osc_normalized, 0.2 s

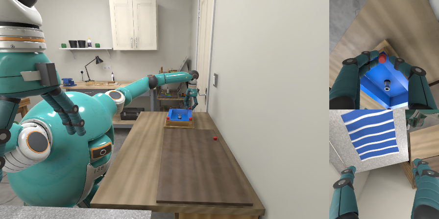R 300 -366 310, 0 0 -100, 0 100 0, 126, tips 0 -75 146, 12 74 147, -12 74 147. L 428 681 76, -6 4 -100, 83 -55 -7, 22, tips 0 20 145, 12 -19 146, -12 -21 146. Base. Camera 557 -568 454, -24 92 -30, 97 25 0

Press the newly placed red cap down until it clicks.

[0.000, 0.000, 0.000, 0.000, 0.000, 0.000, -1.00, 0.000, 0.000, 0.000, 0.000, 0.000, 0.000, 0.000, 0.000, 0.000, 0.000, 0.000, 0.006, 0.000, 0.000, 0.000, 0.61, 0.000, 0.003, 0.007, 0.000, 0.000, 0.000, 0.000, 0.008, 0.000, 0.000, 0.000, 0.000]
